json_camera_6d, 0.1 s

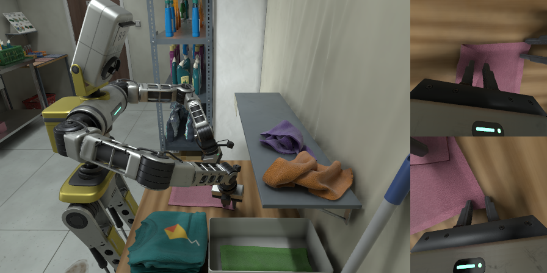R 94 264 1061, 12 67 73, 96 11 -26, 28. L 63 172 1166, 30 89 34, -28 43 -86, 20. Base. Camera 1559, -1 -89 -45
{"right": {"position": [0.094, 0.264, 1.061], "rotation": [0.254, -0.732, 0.632, 0.960, 0.112, -0.256], "gripper": 0.028}, "left": {"position": [0.063, 0.172, 1.166], "rotation": [0.912, -0.165, -0.375, -0.277, 0.427, -0.861], "gripper": 0.020}, "base": [0.000, 0.000, 0.000]}

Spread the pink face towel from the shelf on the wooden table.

{"right": {"position": [0.094, 0.265, 1.061], "rotation": [0.254, -0.737, 0.626, 0.960, 0.115, -0.255], "gripper": 0.028}, "left": {"position": [0.063, 0.177, 1.160], "rotation": [0.918, -0.133, -0.373, -0.285, 0.431, -0.856], "gripper": 0.011}, "base": [0.000, 0.000, 0.000]}
